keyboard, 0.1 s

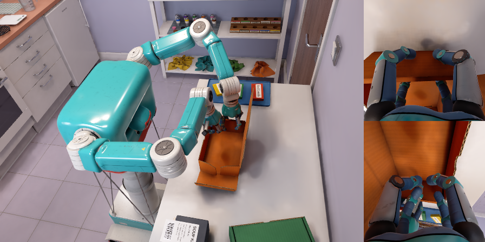R 49 870 803, 23 96 13, -50 0 87, 35, tips 0 -14 123, 14 0 123, 0 34 128, -15 0 123. L 126 923 874, 6 100 -1, 85 -4 52, 53, tips 0 27 123, 27 0 123, 0 -40 126, -28 0 123. Base. Camera 973, -8 71 70, 99 11 0

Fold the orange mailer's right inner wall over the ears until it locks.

R> a2 r2 s16 i1 j1 z8 thumb 0 -4 1 index 6 0 2 middle 0 -7 -2 ring -6 0 2 L> r14 x11 middle 0 1 0
